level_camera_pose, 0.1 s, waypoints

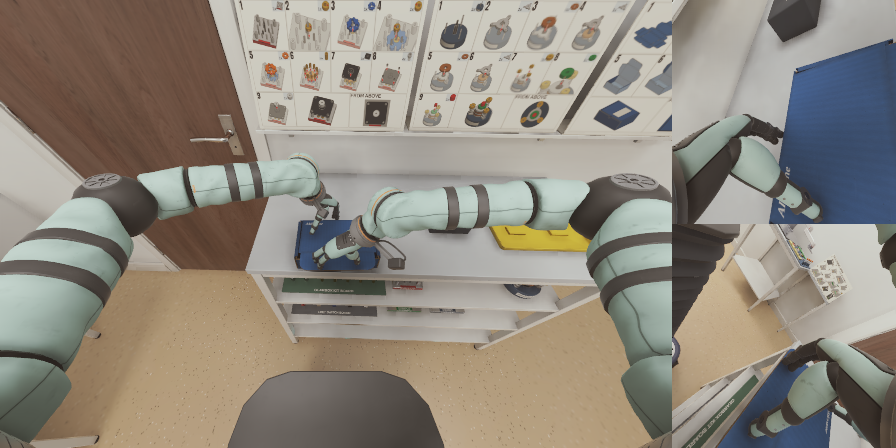R 6 464 272, 0 99 14, -100 1 -9, 75, tips 13 -5 104, 17 83 105, 3 83 105. L -32 481 409, -16 97 -16, -64 -23 -73, 81, tips 13 10 103, 18 -89 104, 4 -90 105. Base. Head 0 45. Camera 548, 0 76 65, 100 0 0
R501616318500599514400501491075t500500500i500500500m500500500 L492620352484597484436477427081t500500500i500500500m500500500 B500500500 E500500

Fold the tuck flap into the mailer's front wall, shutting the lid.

R502619318500599514400501491075i500499500 L492620352483597484436477427081t500500501i500501500 E501500
